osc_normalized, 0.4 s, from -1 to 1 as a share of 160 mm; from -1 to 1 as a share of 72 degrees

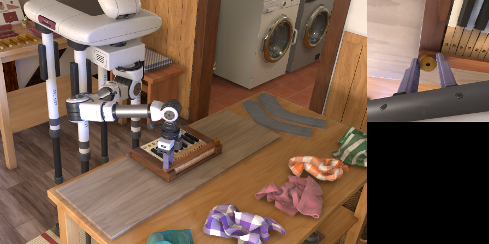R 681 -163 85, 0 0 -100, -39 92 0, 29. Base. Camera 1625 -1131 1043, -58 64 -50, 71 70 7

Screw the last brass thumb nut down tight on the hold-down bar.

[0.000, 0.000, 0.000, 0.000, 0.000, -0.026, 0.59, 0.000, 0.000, 0.000]
